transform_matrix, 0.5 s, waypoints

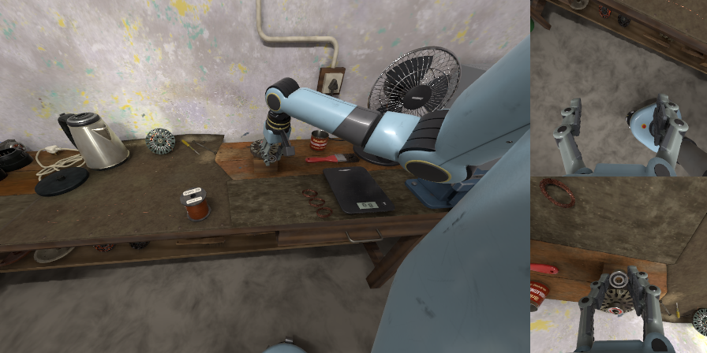R 446 -483 101, 22 -13 -97, 49 87 -1, 30. L 489 247 161, 34 -18 -92, -41 -91 3, 104. Camera 125 -65 472, 49 -58 -65, -77 -64 0
right matrix: -0.842 0.492 0.222 0.446 0.474 0.870 -0.133 -0.483 -0.259 -0.007 -0.966 0.101; gripper: 0.030
left matrix: 0.847 -0.406 0.344 0.489 -0.364 -0.913 -0.183 0.247 0.389 0.030 -0.921 0.161; gripper: 0.104

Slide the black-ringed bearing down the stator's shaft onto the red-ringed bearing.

right matrix: -0.833 0.494 0.250 0.511 0.472 0.870 -0.143 -0.529 -0.288 -0.001 -0.958 0.140; gripper: 0.021
left matrix: 0.847 -0.406 0.345 0.489 -0.364 -0.914 -0.182 0.247 0.389 0.029 -0.921 0.161
